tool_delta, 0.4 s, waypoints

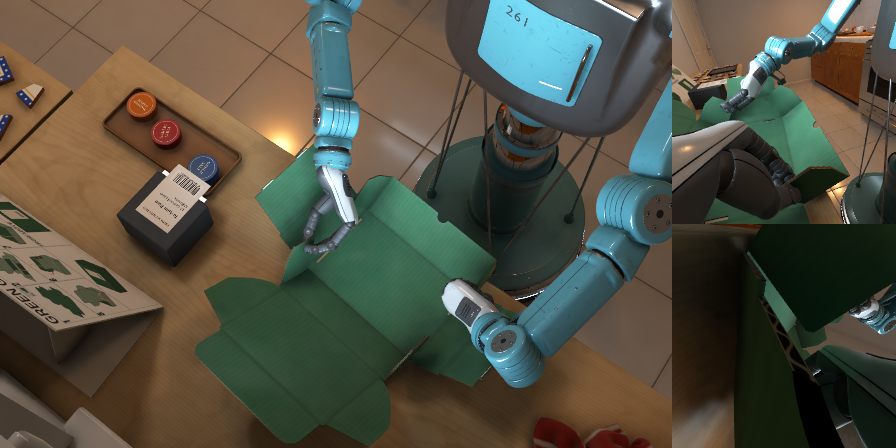R -76 1318 568, -65 45 -62, 71 5 -70, 0, tips 16 38 124, 24 51 124, 5 50 124. L 199 1317 479, 28 85 45, 85 0 -53, 0, tips 14 -39 124, 20 -50 124, 4 -53 125. Base. Camera 1382, -2 91 42, 100 2 0

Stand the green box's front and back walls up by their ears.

R510499503502503500500t507530486i496485492m500495497 L492499507499498501500t504474488i499515492m501509495 B500500500
